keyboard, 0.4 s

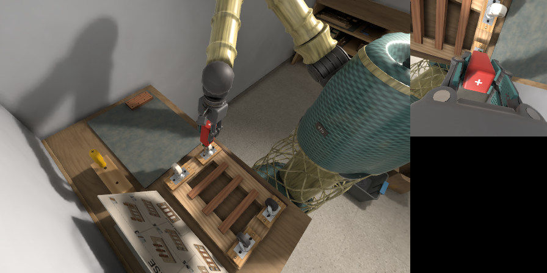R 56 554 420, -1 100 -1, -71 0 70, 42. Base. Camera 1652, 6 81 58, 100 -8 0

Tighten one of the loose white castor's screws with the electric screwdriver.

> f2 x40
